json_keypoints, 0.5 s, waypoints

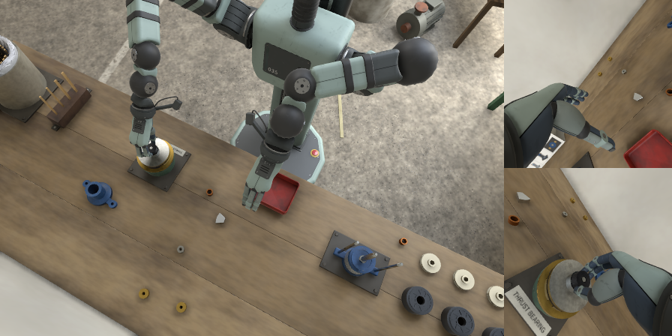R 519 -244 112, 0 1 -100, 98 19 0, 21, tips 12 23 103, 20 58 105, 4 56 104, -9 35 47. L 520 103 244, 0 0 -100, -100 0 0, 81, tips 13 10 103, 18 -89 104, 3 -89 105, -11 -90 102. Base. Camera 765 198 994, -35 -16 -92, -47 88 3
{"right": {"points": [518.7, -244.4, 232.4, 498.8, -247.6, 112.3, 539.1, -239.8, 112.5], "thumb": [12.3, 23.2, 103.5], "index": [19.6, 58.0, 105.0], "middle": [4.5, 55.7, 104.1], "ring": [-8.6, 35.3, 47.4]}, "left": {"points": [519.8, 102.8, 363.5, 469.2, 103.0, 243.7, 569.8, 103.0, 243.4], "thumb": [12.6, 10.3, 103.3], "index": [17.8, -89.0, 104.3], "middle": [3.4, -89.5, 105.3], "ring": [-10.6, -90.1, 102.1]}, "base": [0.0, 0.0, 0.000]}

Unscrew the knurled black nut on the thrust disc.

{"right": {"points": [519.5, -244.6, 235.3, 514.6, -253.3, 115.3, 524.0, -234.6, 115.4], "thumb": [21.1, 72.0, 68.2], "index": [15.7, 25.9, 89.9], "middle": [4.1, 29.2, 89.9], "ring": [-8.6, 35.2, 47.4]}, "left": {"points": [519.8, 103.0, 363.5, 469.3, 103.0, 243.6, 569.9, 103.0, 243.5]}}
